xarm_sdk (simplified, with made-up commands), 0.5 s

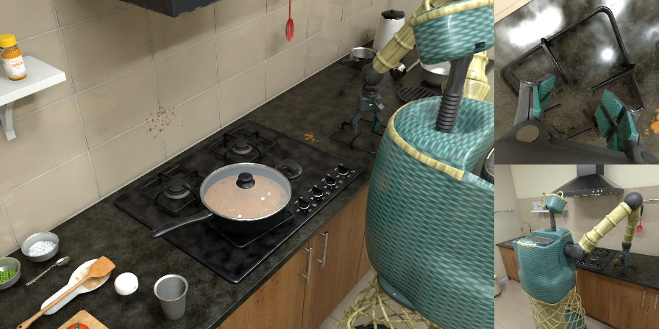R 491 -500 41, 0 1 -100, 68 73 1, 81. Base. Camera -261 1117 1098, 53 -62 -58, -77 -64 -1
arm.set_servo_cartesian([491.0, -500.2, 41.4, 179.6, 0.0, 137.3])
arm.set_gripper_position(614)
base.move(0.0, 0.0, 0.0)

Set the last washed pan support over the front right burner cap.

arm.set_servo_cartesian([491.0, -500.6, 41.8, 179.6, -0.1, 137.1])
arm.set_gripper_position(353)
base.move(0.1, 0.0, 0.0)
